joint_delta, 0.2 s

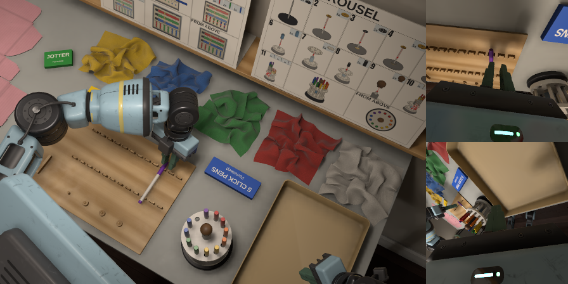R joints 122 31 -79 63 -65 89 -141, 625 -159 169, -10 51 -86, -11 -86 -50, 0. L joints 125 37 -101 72 111 -98 47, 554 272 68, -35 -8 -93, 24 -97 -1, 14. Torso joints 351. Base. Camera 380 -150 1163, 25 33 -91, 80 -60 0

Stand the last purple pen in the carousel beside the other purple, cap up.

R500500500501500500500501 L470486504403544460500500 B500500500
